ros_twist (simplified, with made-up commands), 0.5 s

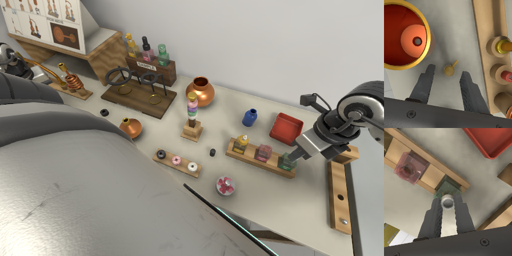R 409 -85 97, 0 0 -100, 89 -45 0, 19. L 105 764 47, 4 25 -97, 98 -18 0, 38. Base. Head 37 57. Camera 95 42 502, 43 33 -84, 60 -80 0

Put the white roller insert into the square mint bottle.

right_twist: {linear: {x: 0.000, y: 0.000, z: -0.008}, angular: {x: 0.00, y: 0.00, z: 0.00}}
right_gripper: {position: 0.010}
left_twist: {linear: {x: 0.000, y: 0.000, z: 0.000}, angular: {x: 0.00, y: 0.00, z: 0.00}}
left_gripper: {position: 0.038}
cmd_vel: {linear: {x: 0.000, y: 0.000}, angular: {z: 0.000}}
head: {pan: 0.00, tilt: 0.00}
